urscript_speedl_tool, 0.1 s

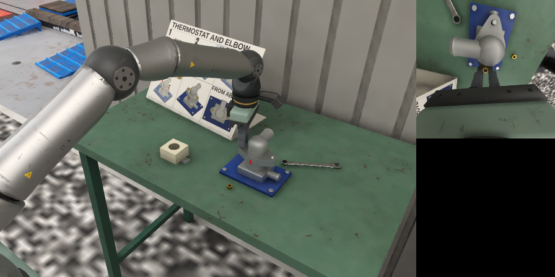R 95 608 865, 0 100 0, -37 0 -93, 12. Base. Camera 704, 0 57 82, 100 0 0

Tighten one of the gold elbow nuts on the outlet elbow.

speedl(in_tool([0.000, 0.000, 0.000, 0.00, -0.01, 2.22]), a=5)
rq_move(242)
set_base([0.000, 0.000, 0.00])
